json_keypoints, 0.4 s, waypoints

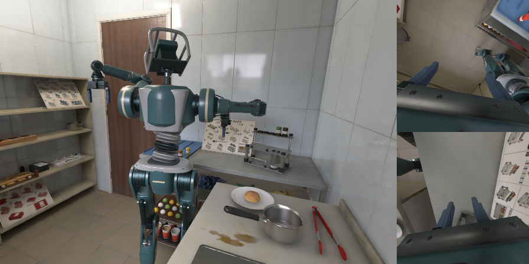R 427 -313 194, 0 0 -100, 100 -3 0, 41. L 154 472 425, 0 0 -100, 0 -100 0, 110. Base. Camera -991 -294 519, 97 12 -22, 13 -99 3
{"right": {"points": [427.6, -312.7, 313.5, 396.8, -312.4, 193.6, 457.8, -314.0, 193.5]}, "left": {"points": [154.2, 471.8, 545.4, 154.2, 406.9, 425.3, 154.2, 536.9, 425.4]}, "base": [0.0, 0.0, 0.000]}

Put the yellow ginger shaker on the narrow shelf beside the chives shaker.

{"right": {"points": [436.0, -229.0, 283.4, 405.9, -229.2, 163.3, 466.9, -227.5, 163.5]}, "left": {"points": [154.1, 471.9, 544.3, 154.3, 406.9, 424.3, 154.2, 536.9, 424.3]}}
